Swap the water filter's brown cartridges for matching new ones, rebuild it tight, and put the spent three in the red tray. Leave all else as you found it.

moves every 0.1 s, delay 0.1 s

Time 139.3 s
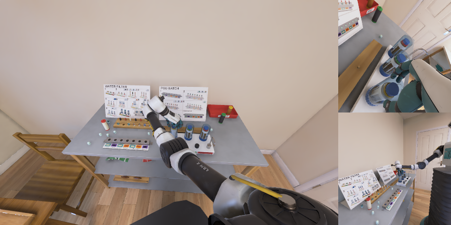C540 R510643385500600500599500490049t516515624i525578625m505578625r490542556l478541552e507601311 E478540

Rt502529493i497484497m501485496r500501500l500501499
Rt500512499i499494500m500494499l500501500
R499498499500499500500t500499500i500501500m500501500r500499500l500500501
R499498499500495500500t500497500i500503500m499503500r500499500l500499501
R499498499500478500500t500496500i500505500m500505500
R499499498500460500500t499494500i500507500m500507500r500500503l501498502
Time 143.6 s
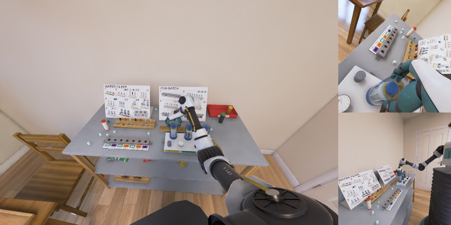C540 R509643386500600500405500530049t514515624i524579625m506579625r490540561l479539555e546619305 E478540

R499499498500557500500
R499499498500556499500t505536490r500501497l500501498
R499499499500557499500
R499499499500557499500
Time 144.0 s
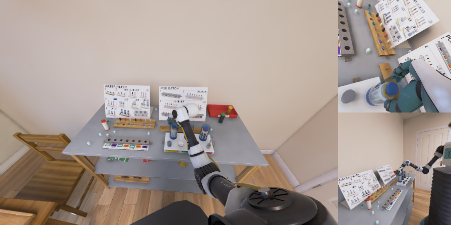C540 R509643386500600500452500588049t514515624i525579625m506579625r490540558l479540553e535627293 E478540

R499499498500557499500t505536490i497480496r500501498l500501499
R499499498500557499500
R499499499500557498500
R499499499499557498500r499502499l500501499
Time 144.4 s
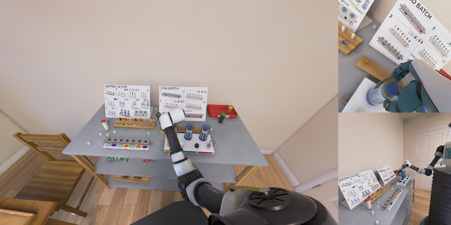C540 R510643386499600500528500596049t516515625i524579625m506578625r490541556l478541552e518625290 E478540

R498499499499556499500
R499499499500558499500
R499499499500557499500
R499499499499556499500
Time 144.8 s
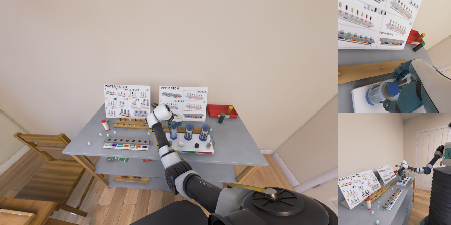C540 R510644386500600500587500550049t516515625i524579625m506578625r490543556l478542551e509614300 E478540

R499499499499553500500
R500498498500538499500
R500498498500519499500
hold
